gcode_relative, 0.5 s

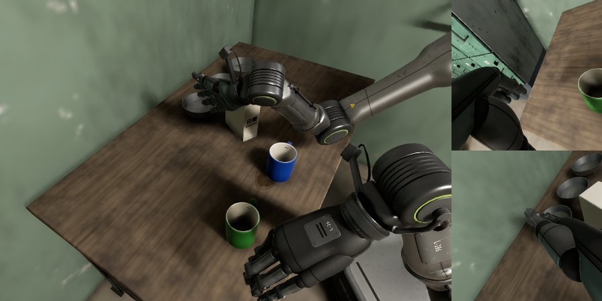R 831 -382 215, 87 -8 -48, -27 -91 -32, 35, tips 66 124 88, 32 171 115, 5 183 122, -20 169 121, -47 143 105. L 707 46 180, 0 0 -100, -100 0 0, 114, tips 18 13 147, 25 -124 148, 5 -124 149, -15 -125 145, -33 -123 122. Camera 858 194 657, -16 -66 -73, -97 23 0

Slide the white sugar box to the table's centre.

M2
